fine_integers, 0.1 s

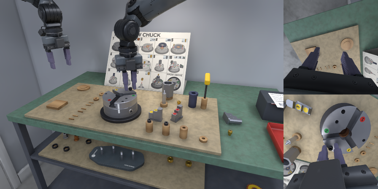R 305 -14 104, 1 0 -100, -56 83 0, 21. L 331 330 159, 0 0 -100, 91 -40 0, 62. Base. Camera -302 -285 382, 85 31 -43, 33 -94 -2
30479,-1402,10390,-9140,30006,-55,2075,33054,33019,15938,26318,17148,21,6181,0,0,0

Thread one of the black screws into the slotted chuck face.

30493,-1331,10413,-16166,26968,5,2075,33059,33034,15961,26317,17150,20,6181,-5,5,0
